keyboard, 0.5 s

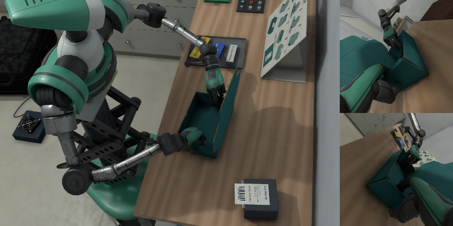R -31 1250 786, 38 92 -5, 36 -10 93, 38, tips 15 22 124, 23 76 125, 7 75 125, -10 40 62, -22 40 56. L 65 1258 1012, 29 89 -35, 15 32 94, 3, tips 18 -48 118, 23 -64 125, 8 -69 126, -10 -42 55, -22 -42 51. Base. Camera 1290, -9 79 61, 99 11 0

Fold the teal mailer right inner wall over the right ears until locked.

R> d1 f9 w1 k8 j3 x4 thumb 0 3 1 index 1 1 0 middle -1 -5 0 ring 0 0 3 little 1 -1 3 L> x3
